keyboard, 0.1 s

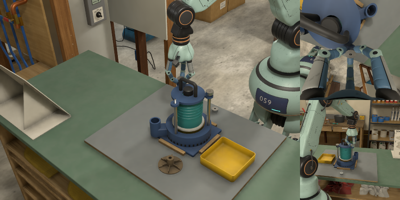R 72 719 1124, 0 100 0, -70 0 71, 21, tips 0 -17 146, 17 9 146, -15 10 146. Camera 1802, -4 58 81, 100 6 0

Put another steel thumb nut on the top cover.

> q7 z4 thumb 0 -3 0 index 3 1 0 middle -1 1 0
